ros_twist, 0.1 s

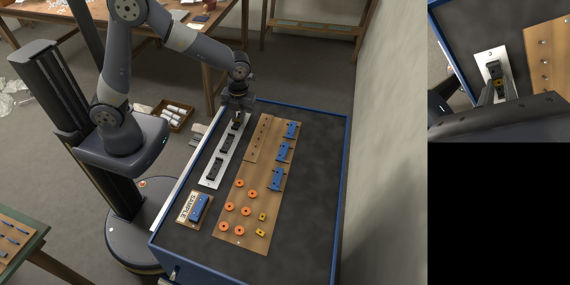R 455 194 24, 0 0 -100, 100 1 0, 21. Base. Camera 679 -470 678, -30 60 -74, 92 38 -7

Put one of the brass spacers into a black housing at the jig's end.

twist: {linear: {x: 0.000, y: 0.000, z: 0.000}, angular: {x: 0.00, y: 0.00, z: 0.00}}
gripper: {position: 0.032}
cmd_vel: {linear: {x: 0.000, y: 0.000}, angular: {z: 0.00}}
